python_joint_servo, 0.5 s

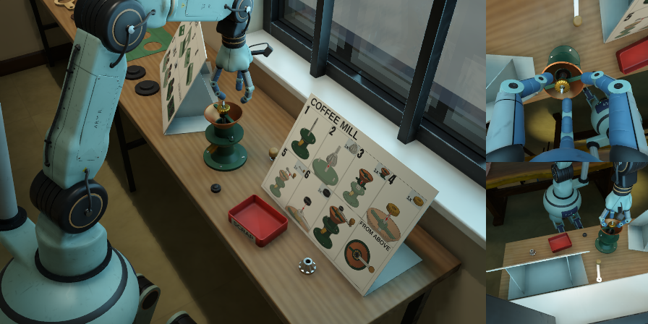R joints -2 12 87 -1 69 157, 482 14 232, 0 0 -100, -90 -43 0, 50, tips 0 -33 146, 29 17 146, -29 17 146. Torso joints 155. Camera -315 -752 988, 54 50 -67, 68 -74 -1
arm.servo_j([-0.031, 0.209, 1.526, -0.010, 1.209, 2.735])
arm.gripper.move(0.050)
arm.move_thumb(0.000, -0.033, 0.146)
arm.move_index(0.029, 0.017, 0.146)
arm.move_middle(-0.029, 0.017, 0.146)
torso.move(0.155)

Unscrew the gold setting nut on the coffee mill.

arm.servo_j([-0.090, 0.196, 1.673, -0.024, 1.076, 2.909])
arm.gripper.move(0.051)
arm.move_middle(-0.028, 0.016, 0.146)
